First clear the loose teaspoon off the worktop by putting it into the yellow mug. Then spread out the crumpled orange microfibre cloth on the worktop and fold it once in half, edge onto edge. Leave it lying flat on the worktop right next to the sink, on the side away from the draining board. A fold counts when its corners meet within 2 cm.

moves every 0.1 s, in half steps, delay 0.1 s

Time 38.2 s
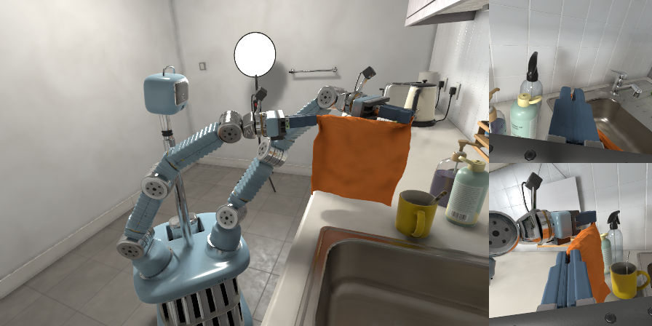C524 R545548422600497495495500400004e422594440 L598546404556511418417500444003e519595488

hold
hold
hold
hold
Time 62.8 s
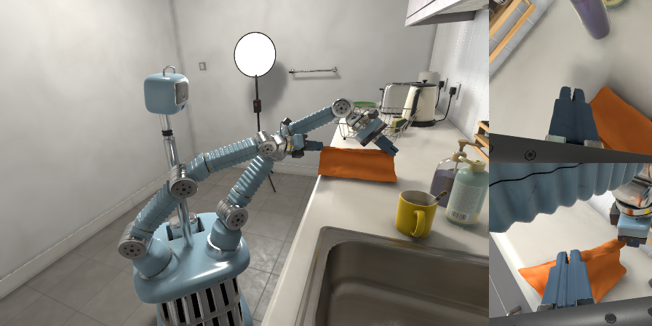C524 R568593485593522529536435433003e438605455 L623594458561563451423560481003e522598510

R512578543483494513500 L512580541524506511500e523522517
R507566528489496514500 L507568526518504513500
R501544516494498510500 L503544514512502508500
R496518504 L498518504
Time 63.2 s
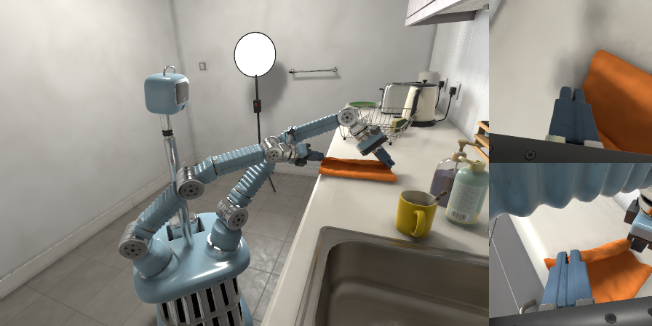C524 R571606491590531530543433439003e441608459 L626608464555572458418557490003e525601512

R496504502 L496504502502500502500
hold
hold
R496498502
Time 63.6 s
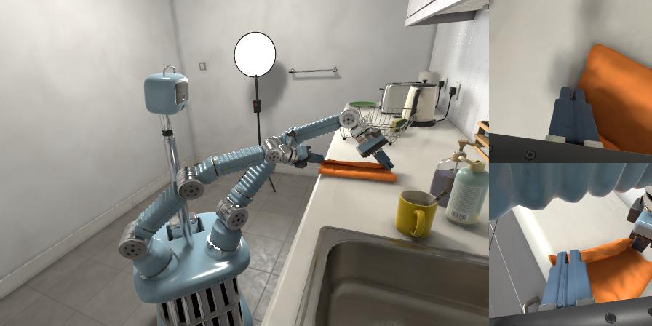C524 R571608491590532530544433440003e441608459 L626609464554573459417556491003e526601512

hold
hold
R500496508500500500490 L500496506500500500490
R501498514 L502498510
R503500520 L504500512
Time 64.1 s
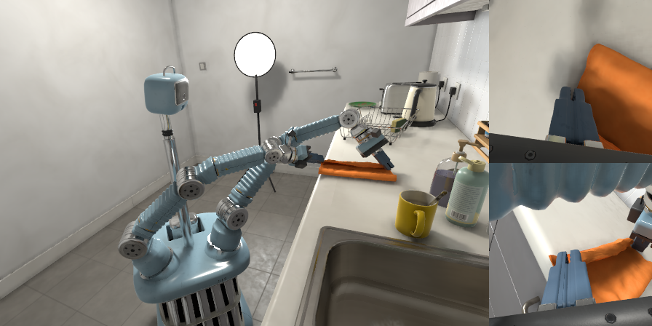C524 R571608491590532530544433440003e441608459 L626609464554573459417556491003e526602512

R501498518500500500521 L502498512500500500521
L500496508
hold
hold
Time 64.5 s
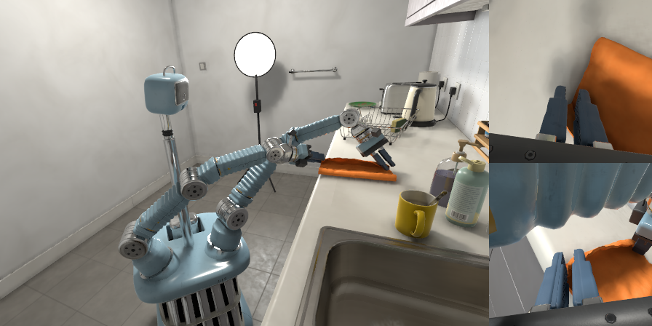C524 R572608495590533530544433440024e443610462 L627610466554574459417555491023e527602512

R496498502
R488496508 L496488502
R476492511500500500506 L492478504498500500540
R496496502 L496496502500500500540
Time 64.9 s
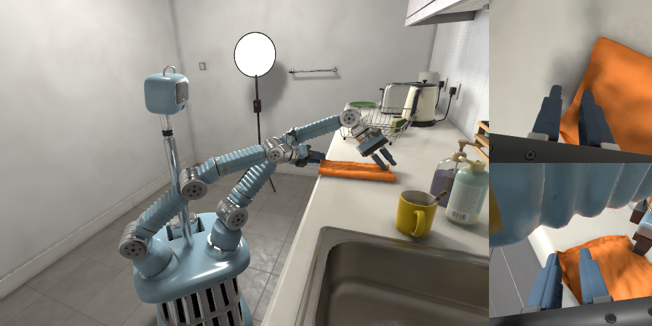C524 R571608495590533530544433440024e441608462 L627609466554574459417555491025e527602511

L500504502500500500540
L502508500500500500534
hold
L500514500502500502500
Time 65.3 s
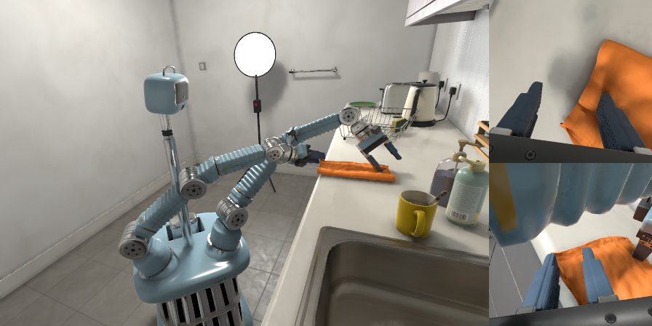C524 R571608495590533530544433440030e443610462 L626607467555573458418556491077e527602511

hold
hold
hold
Re507506486
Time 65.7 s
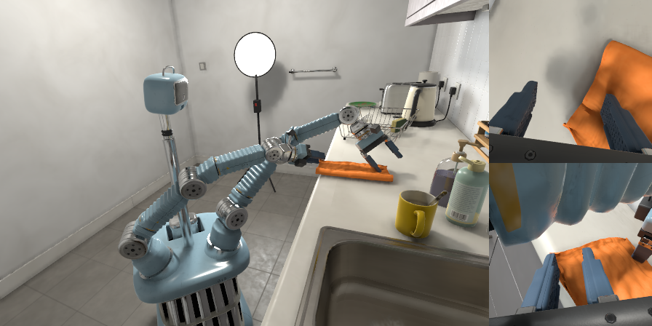C524 R571608495590533530544433440030e443610462 L626607467554573458417556490077e527602511

Re509510478 L502516500
Re511510476
Re511512480
Re511512480
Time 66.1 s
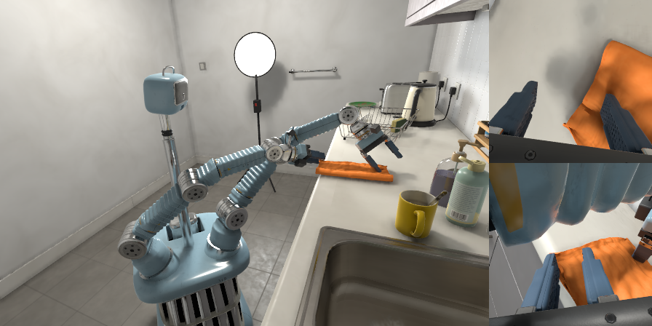C524 R571608495590533530544433440030e444611458 L626607467554573458417556490077e527602511

Re511514480
Re513516480
Re513518480
Re515520483
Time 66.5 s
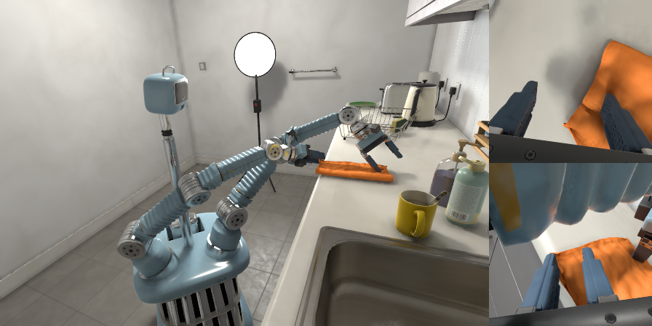C524 R571608495590533530544433440030e446614453 L626607467554573458417556490077e527602511

Re515522485
Re517524487
R496498498502500500500
R488496498506502500500e499500478
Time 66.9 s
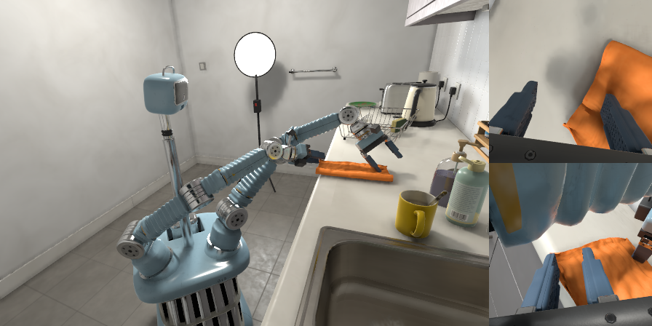C524 R571608495590533530544434440030e449617451 L626607467554573458417556490077e527602511

R474494495512504504500
R460490490520506509500
R455490486525504515500
R455488482529500521500
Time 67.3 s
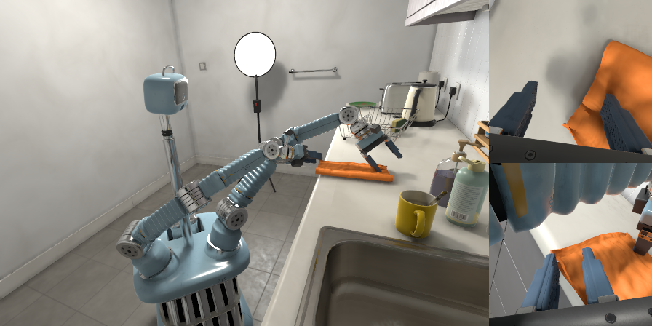C524 R566607494589533530545442432030e444613442 L626607467554573458417556490077e527602511

R461488478529496523500 L502512500
R465484477529494525500 L502502500
R465484477527492525500 L500486500
R465482477527492525500 L496466500498498504500
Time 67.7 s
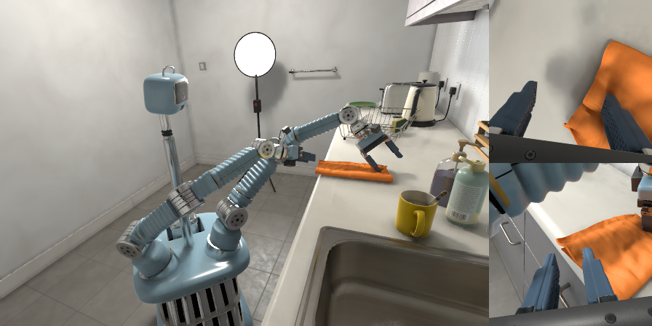C524 R558605489583540540554465424030e442613436 L626606467554573458417555491079e528603510

R463482475527494525500 L486456499492494508500
R461482472527494525500 L474464501483488515500
R457482468523496521500 L468476503479484519500
R452480456519500517500 L464484503477484523500
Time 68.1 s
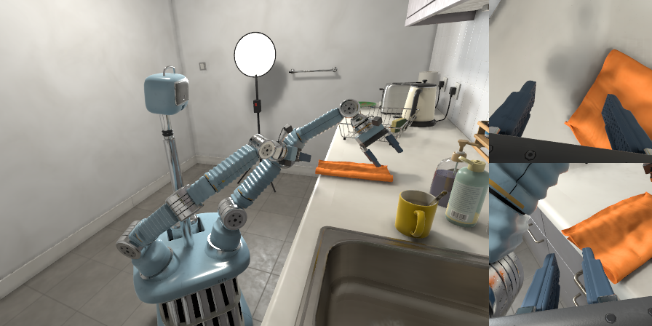C524 R551602484573545551561489422030e440613430 L623600466550574456414548482080e531604505

R444478442512506510500 L462490501475484523500
R437476429506508506500 L462490501475482525500
R431476423502510502500e420464439 L462490503475482525500
R431476421502512502500e408456454 L462488501475484525500
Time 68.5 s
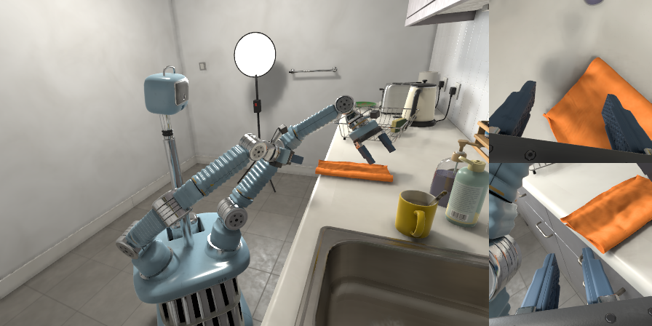C524 R542599474572545552559499419030e432610421 L617599467544574450411531467080e528602508

R441480434500512500500e415456473 L464490503475484523500
R458486452500508500500e438468490 L464490501475484523500
R475492471500504500500e464480499 L470492501479486519500
Re488492502 L478494501485490513500
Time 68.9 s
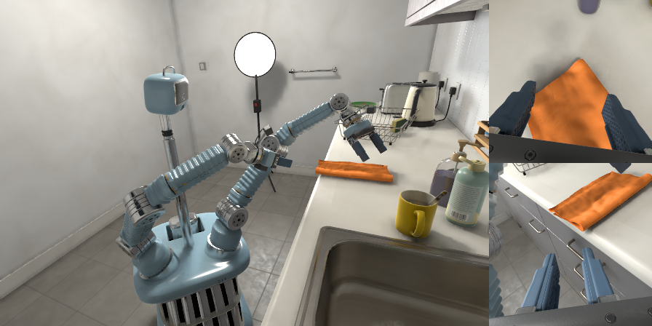C524 R530595460576545547553500415030e414601414 L610597467538572441413507452080e521599513

L486494501492494508500e493498514
L492496502496498504500e502504510
Le506504504
hold
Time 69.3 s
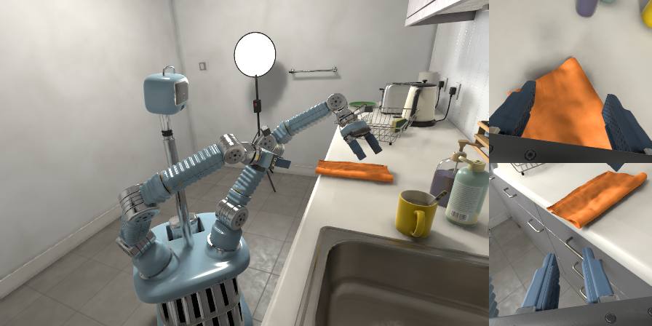C524 R529595459576545547552500415030e413600414 L608596467536570439414499448080e520598515

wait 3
L496496502
hold
hold
L496498502
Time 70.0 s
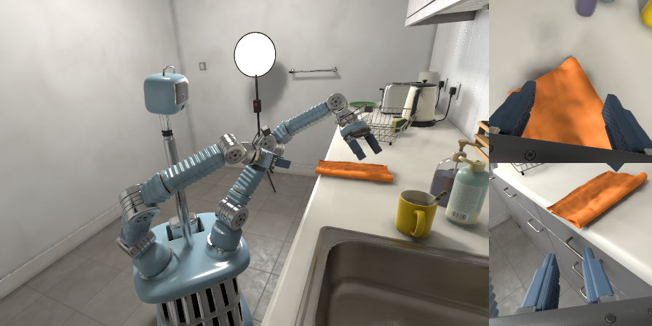C524 R529595459576545547552500415030e413600414 L608596467536570439414500449080e520598515

hold
hold
L494498500498506500514
L490500498496512500500
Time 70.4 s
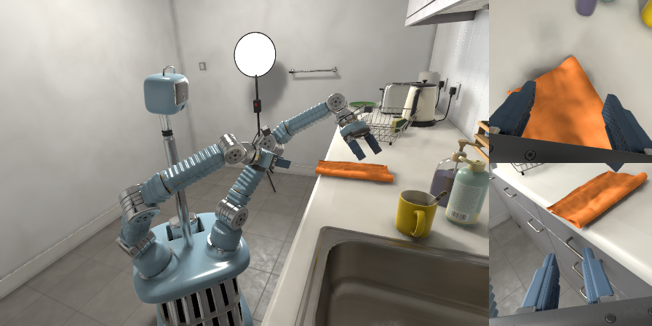C524 R529595459576545547552500415030e413600414 L608596467536570439414500449080e520598515

L482504497494522500500
L474508495494530498500
L470510495492536498500
L468510493492538498500
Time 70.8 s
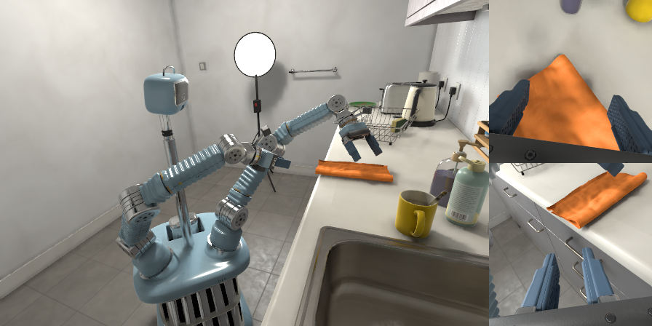C524 R529595459576545547552500415030e413600414 L605598466528568432408499461094e522600517

L468510493490540500500
L466512493490540500500
L466512495490540498500
L466512495492540498500
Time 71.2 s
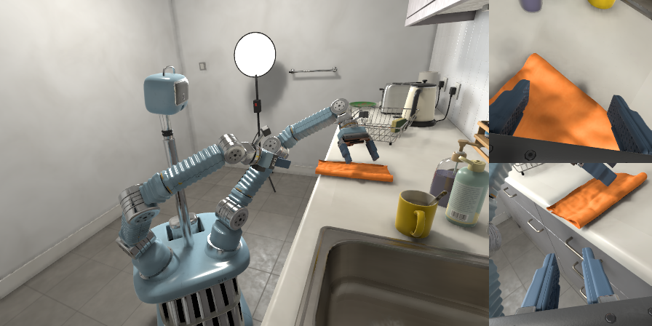C524 R529595459576545547552500415030e413600414 L598601464506563422400498490094e528606521

L468512497496538498500
L470518495502534498500
L474524495514524497500
L480530495524516497500
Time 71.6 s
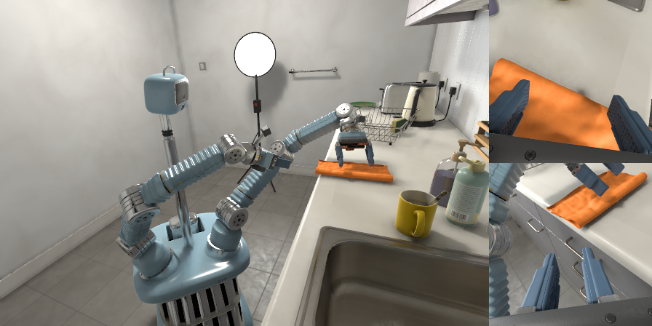C524 R529595459576545547552500415030e413600414 L593605463488562422401500515094e532610518

L482526491526508495500
L486522489524504495500
L488510488518502497500
L489502484512502498500
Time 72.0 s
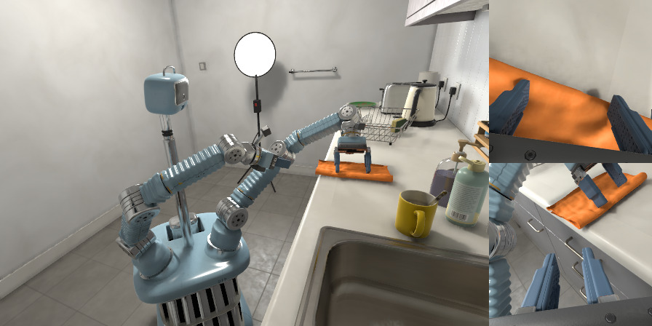C524 R529595459576545547552500415030e413600414 L590610461486574435402500521094e532608515

L491498486
L492496492504500498500
hold
hold
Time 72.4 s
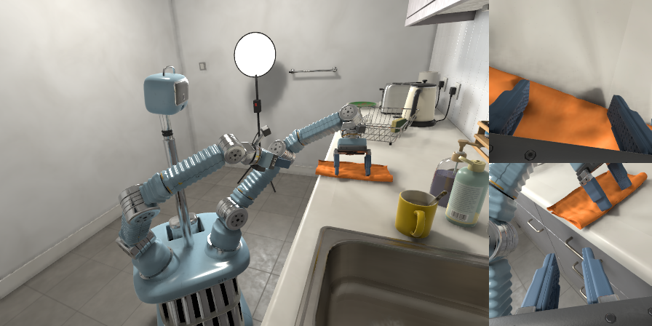C524 R529595459576545547552500415030e413600414 L589611459486577438402499521094e531607513

hold
R496498494500504500500 L498494504494500502490
R495502484500510498500 L500490508490500502490
R491508468500518496500e458476506 L503486516482500503500e509518522
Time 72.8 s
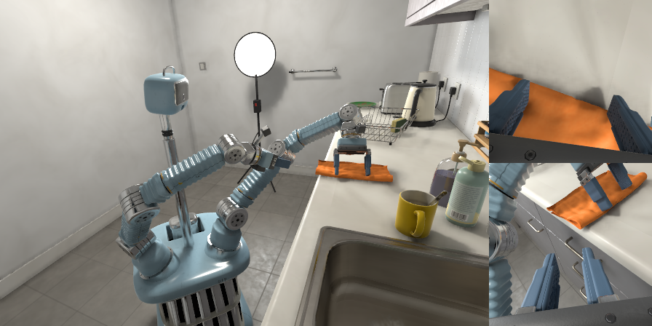C524 R529595458577545545551500414030e411600414 L589610459486576437402499521084e531607514

R488512453500526496500e443468514 L505484522478500503500e511522528
R488512445500530496500e439464522 L509494530484498503500
R488514441502532496500e443466528 L509508532
R486516439502532494500e447466534 L509516526502500500500
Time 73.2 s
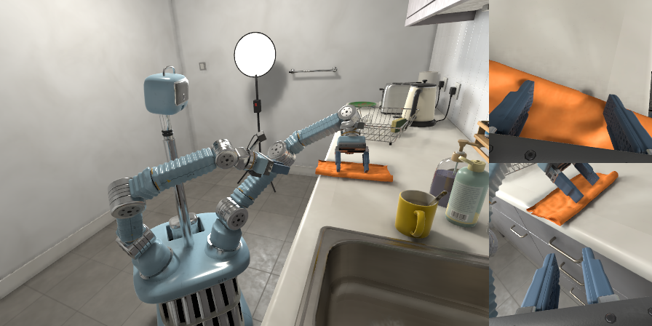C524 R528598448585543531535500406030e400593418 L591609463485568428402500521084e533610519

R486516441500532494500e452468546 L505514518506500498503
R486516441500532494500e460468556 L500506500506498498500
R486512447500530496500e470470561 L497502482506496498500
R488508459500524496500e480478549 L494500458508492498497
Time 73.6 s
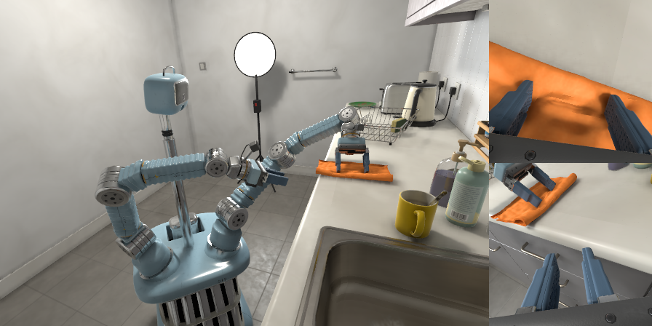C524 R525602436591539512514500401030e391587428 L592612466486570430402499520087e532610519

R491504472500516498500e489488534 L491500436510488498500
Re495494518 L489500424510486498500
R496498496 L489500420510484498500
L489500420508484500500
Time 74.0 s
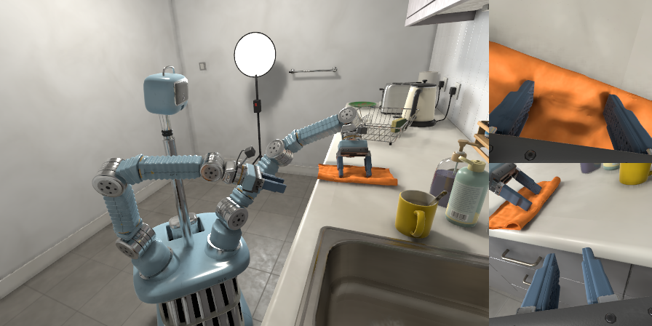C524 R524603431593538504504500400030e389585432 L591612453492575434401500512084e529605515

L487500417506484500500
L485500417504484500503
L483498417502484500500
L483498419500484500497e493490476
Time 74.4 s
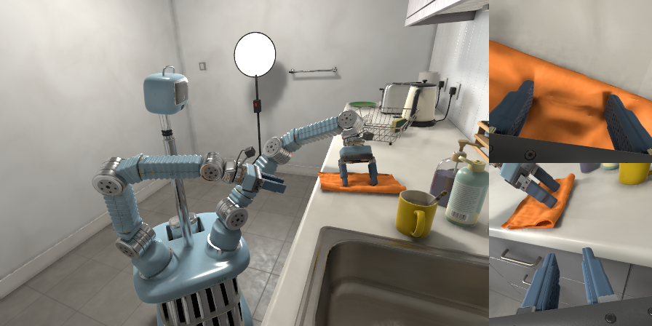C524 R524603431592538504504500400030e389585432 L589612437499577437400499501087e527601509

L483498419498484500500e495492476
L479498419498484500500e495492474
L477498419500484500500
L477498419500486500500
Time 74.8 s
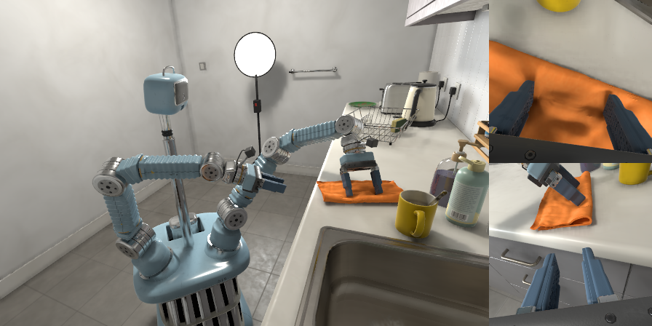C524 R524603431592538504504500400030e389585432 L585612422506577437400499490084e525600504

L477498423500486500500
L480498439500490500500
L486498457498492500503
L493498478498496500500
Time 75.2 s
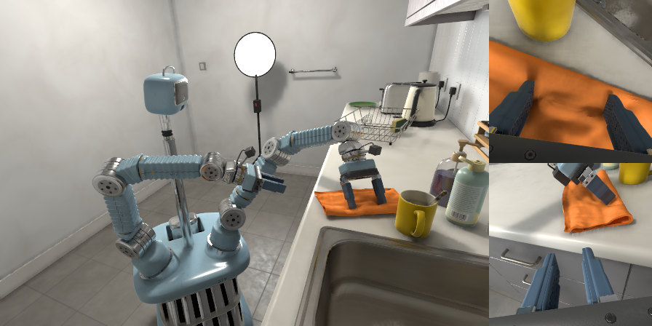C524 R524603431592538504504500400030e389585432 L582612408511578438402500483084e526599498

L494498492
L496498498500500500497
hold
hold
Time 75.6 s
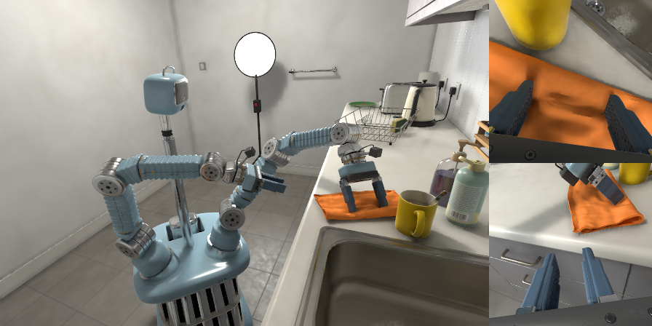C524 R524603431592538504504500400030e389585432 L581612406512577438402500481084e525599497

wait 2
L498500506
L498500510500500500503
L499498514
L499498514
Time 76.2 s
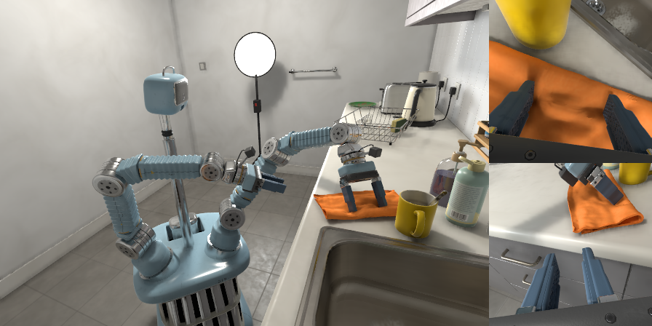C524 R524603431592538504504500400030e389585432 L581612407512577437402500481086e525598498

L504490512500498500497
L506478512500496500490
L517462517500490500490
L531452525500482500460
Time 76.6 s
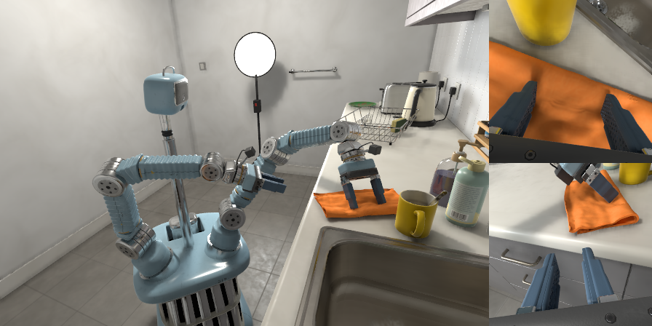C524 R524603431592538504504500400030e389585432 L583610409513577438402499479074e525598497

L551458536500472500460
L566470545500466500462
L576484553500462500500
L580492557500460500500
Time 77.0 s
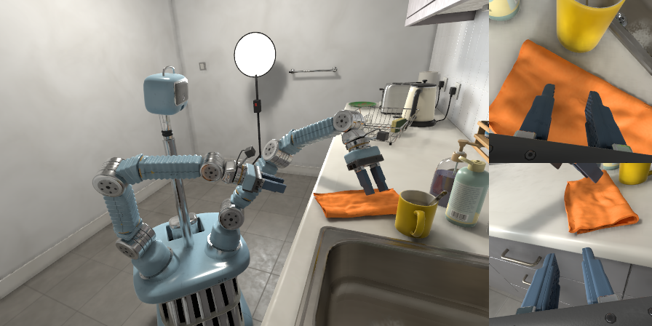C524 R524603431592538504504500400030e389585432 L594603417524577441408499461024e527600493

L578502559500460498500e518514497
L570508555500462498500e516512501
L554508544500470498500e512508502
L533502529500480500500
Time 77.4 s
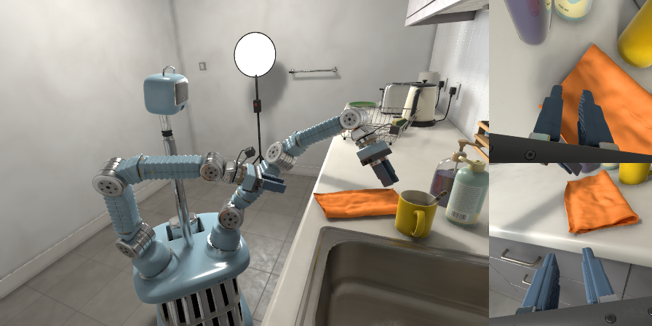C524 R524603431592538504504500400030e389585432 L609604428539577450422499438022e530602493

L515500515
hold
hold
hold
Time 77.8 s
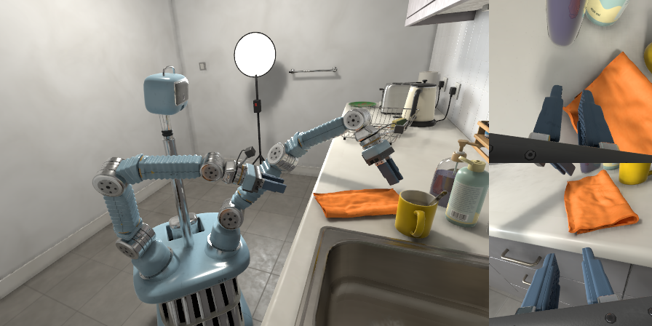C524 R524603431592538504504500400030e389585432 L613605430542577452425499433022e530603492

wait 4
L498502500
L498510500
L496520502
L496528502
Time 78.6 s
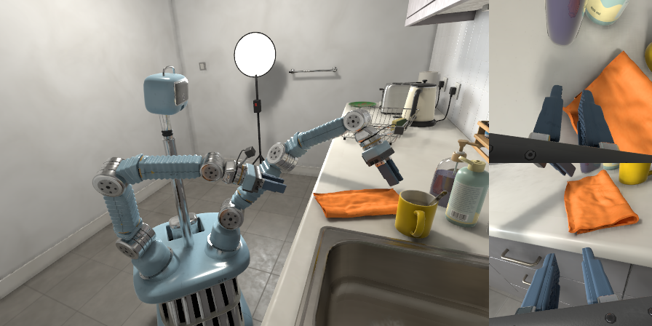C524 R524603431592538504504500400030e389585432 L613607430542577452425499433022e530602495

L496528502
L496520502
L496508502
hold
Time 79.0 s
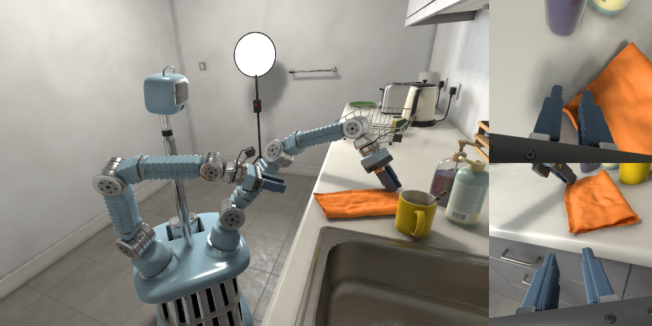C524 R524603431592538504504500400030e389585432 L613612430542577452425499433022e527600498

hold
L498496502500500500495
hold
L498498500500500500495
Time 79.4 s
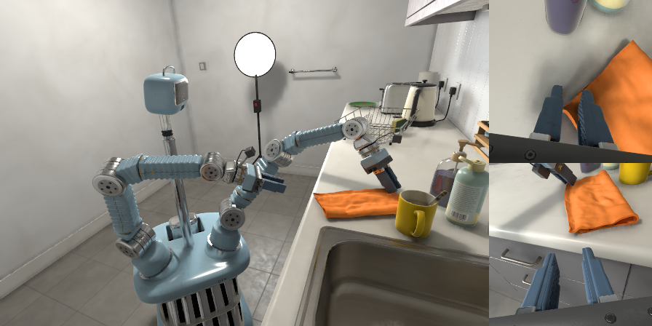C524 R524603431592538504504500400030e389585432 L613612430542577452425499433017e527600498

hold
L498496502500500498497
L498496502
hold
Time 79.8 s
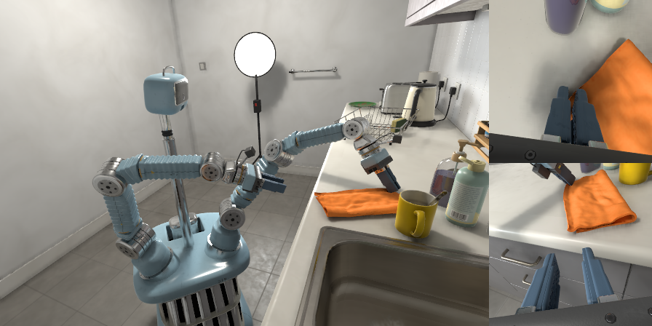C524 R524603431592538504504500400030e389585432 L613612430542577452425499433008e527600499

L498496500500500500503
L498496500500500500497
L498496500500500500497
L498496502500500500497
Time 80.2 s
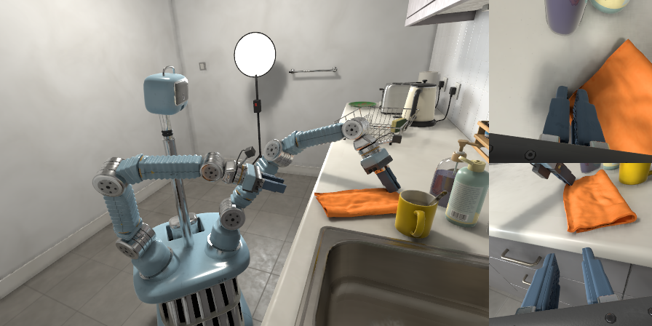C524 R524603431592538504504500400030e389585432 L613612430542577452425499433004e527600498

L498498502500500500497
hold
hold
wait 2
L496488496
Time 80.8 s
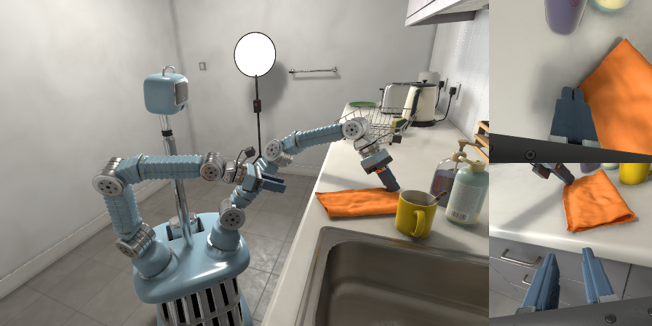C524 R524603431592538504504500400030e389585432 L613612430542577452425499434001e527600498

L494476490496502498500
L491458478492506494500
L487442467490510490500
L480436455488512490500
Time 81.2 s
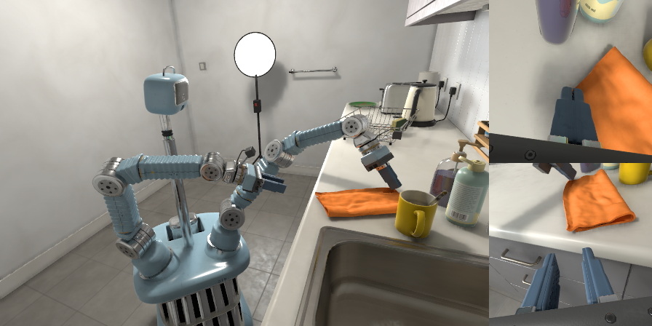C524 R524603431592538504504500400030e389585432 L612607427542574449424499435001e528601497

L476438445486512489500
L474446441486510489500
L478460451490508492500
hold
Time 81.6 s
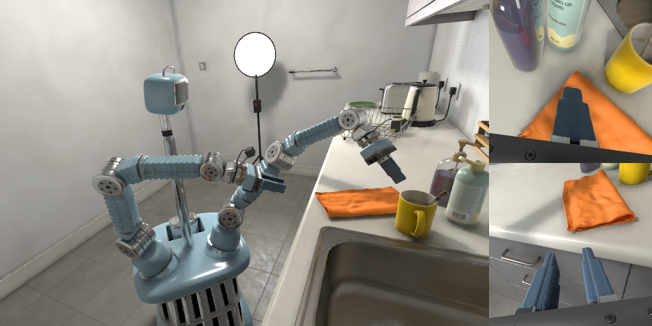C524 R524603431592538504504500400030e389585432 L607596415543566439419499442000e528601491

L494492494
hold
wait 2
L498498506498504500530
L499504514498510498500
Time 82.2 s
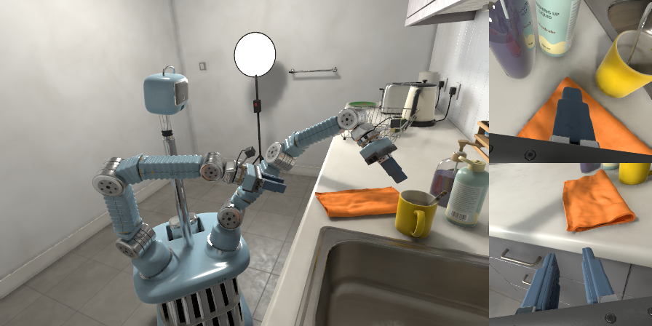C524 R524603431592538504504500400030e389585432 L607595414543566438418499443000e528601491

L505512528496518498500
L508518538494526498500
L510522546492532496500
L508524548492536496500
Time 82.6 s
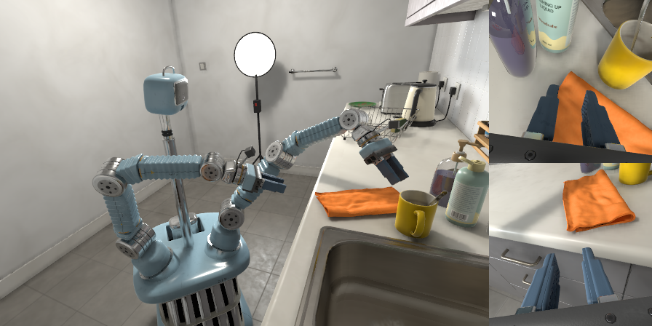C524 R524603431592538504504500400030e389585432 L608599420535563431411499454030e530603498

L508522548492534496500
L508520544492532498500
L505514534494524498500
L501510522496516498500
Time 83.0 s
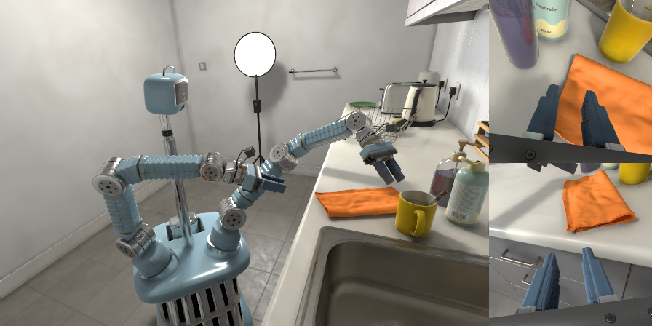C524 R524603431592538504504500400030e389585432 L611603429520558421403500476030e536609503

L498502510
hold
hold
hold
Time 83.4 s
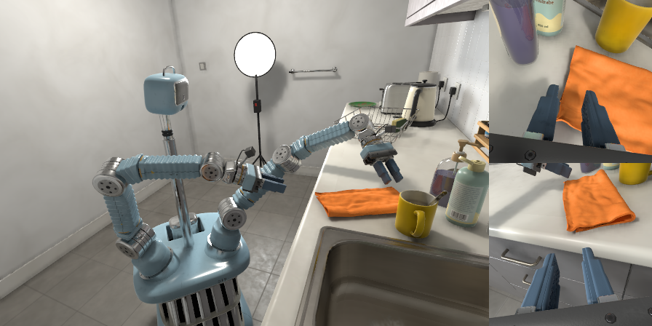C524 R524603431592538504504500400030e389585432 L611605431516557420402500480030e536610504

L498504500
L496512500
L496522500
L496528500
L498526500
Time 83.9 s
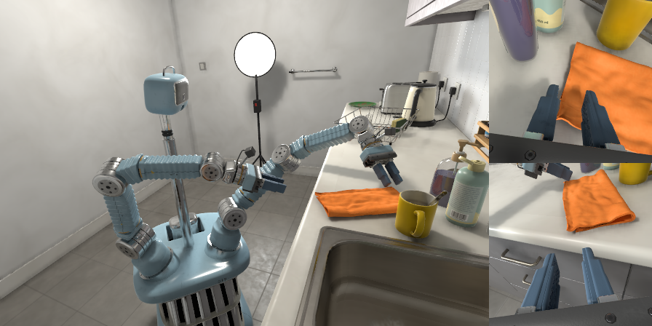C524 R524603431592538504504500400030e389585432 L611608431516557420402500480030e535609508

L498518500e503508516
L496508500
L498502502
hold
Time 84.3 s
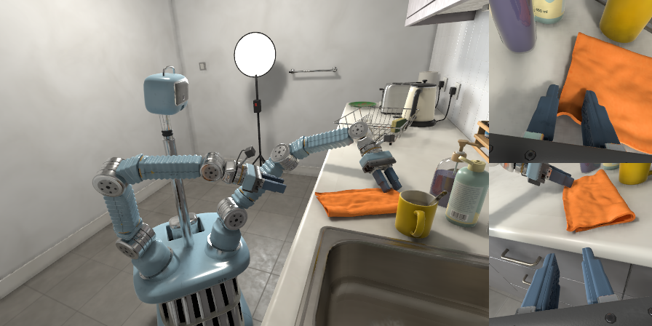C524 R524603431592538504504500400030e389585432 L611612430516557419402500480030e535610510

L498500502500500500495
hold
L498498502502500500495
hold
